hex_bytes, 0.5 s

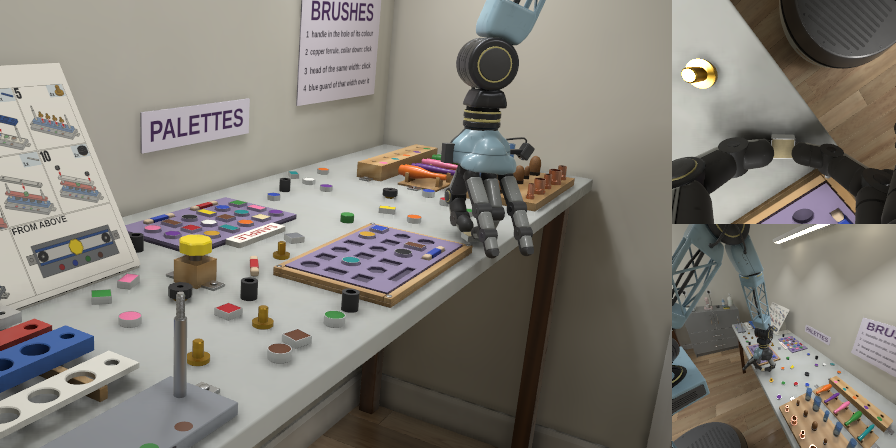R 250 365 1217, 2 100 -6, 32 -6 -95, 17, tips 0 -22 158, 30 116 164, 0 18 160, -30 116 164. Camera 375, 2 29 96, 100 -6 0

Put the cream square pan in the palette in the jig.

5298E164880581B60EEAB800800800800800800800800800800800800
